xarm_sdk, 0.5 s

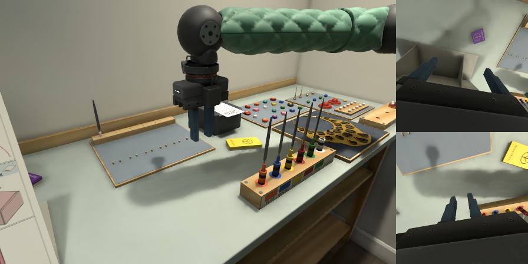R 665 -91 118, 0 0 -100, 0 -100 0, 26. L 818 334 237, 0 0 -100, 0 -100 0, 110. Base. Camera 297 182 349, 73 -52 -45, -58 -81 -1
right.set_servo_cartesian([665.1, -90.5, 118.2, 179.9, 0.2, -0.1])
right.set_gripper_position(204)
left.set_servo_cartesian([818.4, 333.6, 236.6, -180.0, 0.1, 0.0])
left.set_gripper_position(850)
base.move(0.0, 0.0, 0.0)

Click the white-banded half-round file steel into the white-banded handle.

right.set_servo_cartesian([768.0, -29.2, 109.8, 180.0, -0.2, -0.1])
left.set_servo_cartesian([818.3, 333.5, 236.8, -179.9, 0.1, 0.0])
